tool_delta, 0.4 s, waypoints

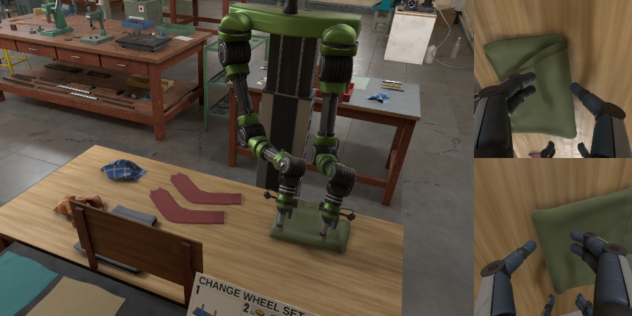R 211 952 1073, 7 99 15, 37 -17 91, 53, tips 0 -35 145, 12 35 146, -12 35 146. L 372 953 1025, 9 99 14, -53 17 -83, 52, tips 0 35 145, 12 -35 146, -12 -34 146. Base. Camera 1832, 2 53 85, 100 -3 0

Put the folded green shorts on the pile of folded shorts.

R504488554500500500502t500499500i500501500m500500500 L495516554499500500502t500501500i500499500m500498500
